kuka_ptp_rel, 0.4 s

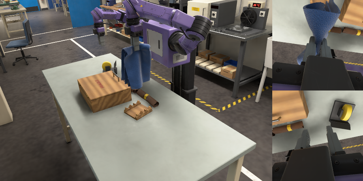R joints 149 77 52 121 -25 -126 86, 394 -325 1186, 0 -1 -100, 0 -100 1, 40. L joints 148 57 69 115 -3 -130 107, 369 218 1288, 0 1 -100, 5 -100 -1, 13. Torso joints 838. Base. Camera 827 1226 1644, -35 -80 -48, -90 44 -8

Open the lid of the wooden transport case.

R: PTP_REL {A1 -0.09, A2 -0.16, A3 -0.04, A4 -0.12, A5 -0.06, A6 0.10, A7 -0.10}
L: PTP_REL {A1 -0.33, A2 -0.13, A3 0.08, A4 -0.31, A5 -0.13, A6 0.07, A7 -0.53}
L: GRIP(7.6)
SET_base({forward 1.1, left 0.0, turn_left 0.55})
